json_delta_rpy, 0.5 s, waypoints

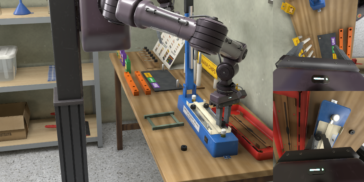R 459 -221 84, -1 0 -100, -94 -34 1, 27. L 412 304 280, 19 -11 -98, -94 27 -22, 110. Base. Camera -105 -1372 726, 18 91 -38, 98 -20 -1

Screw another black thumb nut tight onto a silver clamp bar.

{"right": {"position": {"x": -0.1, "y": 0.7, "z": 0.2}, "rotation": {"roll": 0.2, "pitch": 0.0, "yaw": 68.0}}, "left": {"position": {"x": 0.1, "y": 0.2, "z": 0.0}, "rotation": {"roll": 0.1, "pitch": -0.2, "yaw": 0.0}}, "base": {"forward": -0.2, "left": 0.0, "turn_left": 0.0}}
